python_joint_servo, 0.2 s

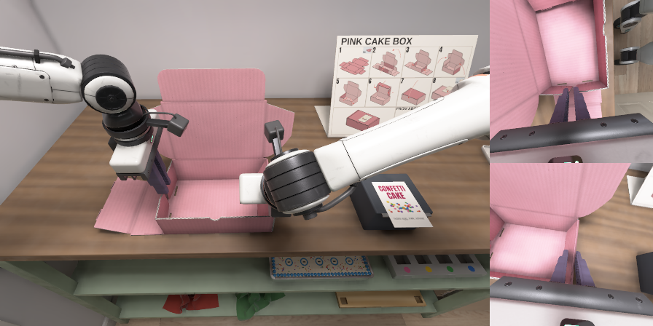R joints 105 20 -115 123 -123 74 -70, 458 -53 925, 55 2 -83, 3 -100 -1, 18. L joints 117 38 -124 107 99 -65 -27, 472 186 938, 12 0 -99, -99 -2 -12, 13. Torso joints 370. Base. Head 0 46. Camera 150 0 1341, 70 0 -72, 0 -100 0
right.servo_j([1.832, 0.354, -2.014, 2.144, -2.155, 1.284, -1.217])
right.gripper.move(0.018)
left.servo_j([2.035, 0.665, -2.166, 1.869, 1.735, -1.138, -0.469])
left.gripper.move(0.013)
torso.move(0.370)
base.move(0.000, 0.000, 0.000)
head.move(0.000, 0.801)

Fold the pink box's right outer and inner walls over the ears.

right.servo_j([1.833, 0.361, -2.018, 2.140, -2.142, 1.279, -1.235])
right.gripper.move(0.010)
left.servo_j([2.032, 0.664, -2.167, 1.865, 1.737, -1.137, -0.471])
